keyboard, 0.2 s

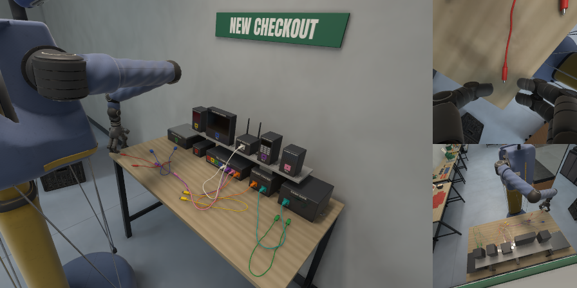R -596 750 1332, 0 100 0, -22 0 -98, 41, tips 0 -32 159, 15 31 160, -15 31 160. Base. Camera 787, 3 45 89, 100 -6 0

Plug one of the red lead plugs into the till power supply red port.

> d10 f4 s3 x21 thumb 0 12 0 index 0 -13 0 middle 0 -12 0
